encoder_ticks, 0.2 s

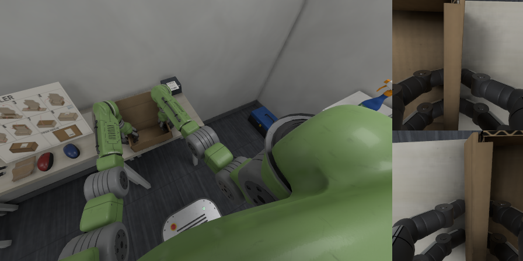R joints -9 17 52 29 43 -122 -38, 602 -114 795, 1 1 -100, 3 100 1, 5, tips 18 2 143, 18 23 144, -18 23 144, -18 3 145. L joints -8 21 42 38 137 125 54, 611 118 794, 1 -2 -100, 1 100 -2, 5, tips 18 7 144, 18 -14 143, -18 -14 143, -18 6 145. Torso joints 637. Base. Camera 94 -33 1471, 50 -26 -83, -46 -89 0
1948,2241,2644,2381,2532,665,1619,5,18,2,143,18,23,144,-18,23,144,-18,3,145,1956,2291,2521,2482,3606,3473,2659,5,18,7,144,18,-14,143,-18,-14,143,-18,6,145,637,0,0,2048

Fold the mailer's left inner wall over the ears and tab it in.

1951,2344,2550,2341,2500,717,1583,0,18,9,139,18,12,142,-18,12,141,-18,20,135,1958,2387,2438,2435,3638,3421,2694,0,18,-1,141,18,-6,140,-18,-5,140,-18,-9,137,636,0,0,2048
